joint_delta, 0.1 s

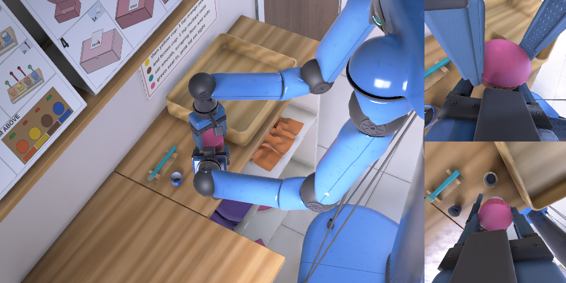R joints -23 21 86 0 -107 67, 518 -25 106, 0 0 -100, -69 -72 0, 70. L joints -8 10 70 60 -68 -88, 521 -26 41, 17 -83 -53, -98 -20 0, 78. Torso joints 756. Base. Camera 139 1037 1554, 20 -57 -79, -97 -21 -10

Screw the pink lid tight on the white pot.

R500500501500499500490 L500501498500500499460 B500500500
